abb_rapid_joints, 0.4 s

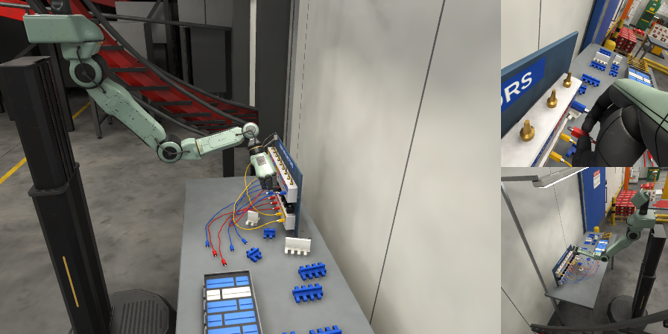R joints 1 33 72 -36 -91 92, 748 -131 194, 28 1 -96, -5 -100 -3, 0, tips 22 41 129, 25 67 131, 8 54 76, -14 51 67. Torso joints 826. Base. Camera 387 -1327 885, 19 88 -43, 98 -21 1
MoveAbsJ [1.0,33.0,72.2,-35.9,-90.5,92.3], vmax, fine, tool0;
g_MoveTo 0.2;
Set_thumb [22.2,41.4,128.8];
Set_index [24.5,67.0,131.2];
Set_middle [7.8,54.4,75.6];
Set_ring [-13.6,51.3,67.5];
Set_torso [825.7];
Set_base [0.0,0.0,0.0];

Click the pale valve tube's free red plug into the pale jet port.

MoveAbsJ [1.3,35.5,68.2,-35.4,-89.2,91.8], vmax, fine, tool0;
g_MoveTo 0.0;
Set_thumb [23.1,47.1,126.2];
Set_index [25.5,60.4,126.9];
Set_middle [7.8,54.0,76.0];
Set_ring [-13.6,51.3,67.4];
